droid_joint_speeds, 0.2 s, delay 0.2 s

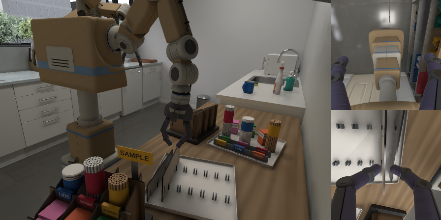R joints 32 135 -122 113 -10 19 -40, -113 -583 985, -2 8 -100, -25 96 8, 14, tips 0 -16 146, 0 15 147. L joints 129 -13 -106 78 -74 42 -89, 347 -5 1175, 0 0 -100, 0 -100 0, 126, tips 0 75 146, 0 -74 147. Torso joints 604. Base. Camera -652 -870 1309, 81 49 -32, 52 -85 3

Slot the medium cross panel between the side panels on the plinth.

[0.00, 0.00, -0.01, 0.00, 0.00, 0.00, 0.00, 0.89, 0.000, 0.000, 0.000, 0.000, 0.000, 0.000, 0.00, 0.00, 0.00, 0.01, 0.00, 0.00, 0.01, 0.00, 0.000, 0.000, 0.000, 0.000, 0.000, 0.000, 0.000, 0.000, 0.000, 0.00]
